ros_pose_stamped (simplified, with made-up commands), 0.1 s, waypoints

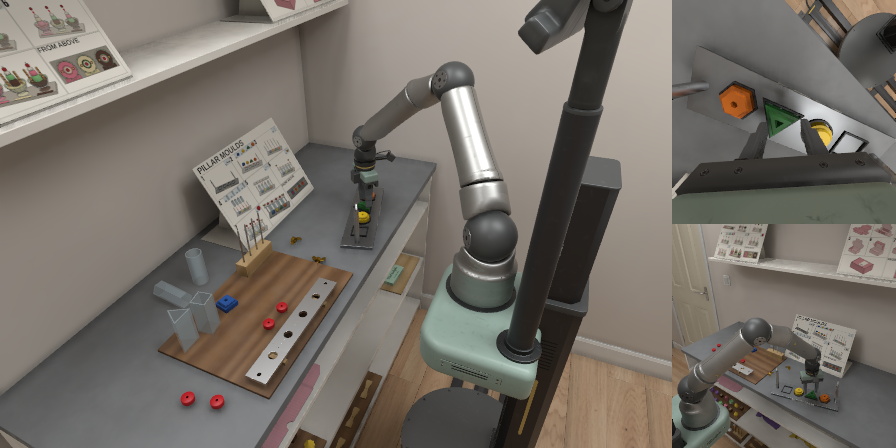R 476 -318 874, 0 0 -100, -71 71 0, 47. Camera -30 874 1671, 38 -73 -57, -90 -43 -5
pose: {position: {x: 0.4765, y: -0.3179, z: 0.8743}, orientation: {x: -0.383, y: 0.924, z: 0.001, w: 0.001}}
gripper: {position: 0.0467}

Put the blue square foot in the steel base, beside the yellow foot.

pose: {position: {x: 0.4877, y: -0.2794, z: 0.8935}, orientation: {x: -0.383, y: 0.924, z: -0.003, w: 0.001}}
gripper: {position: 0.0529}
